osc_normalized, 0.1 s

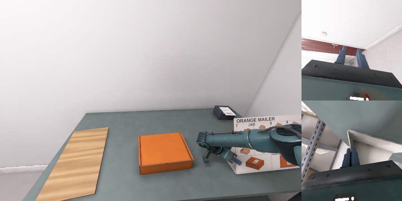R 465 -428 58, -21 -84 -51, 86 9 -50, 3. L 291 736 175, 75 61 -25, -13 -23 -96, 30. Base. Head 1 30. Camera 120 2 605, 87 2 -50, 2 -100 0

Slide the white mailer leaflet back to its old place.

[-0.065, 0.011, 0.000, 0.002, 0.001, 0.013, 1.00, 0.000, 0.000, 0.000, 0.000, 0.000, 0.000, 0.45, 0.000, 0.000, 0.000, 0.000, 0.000]
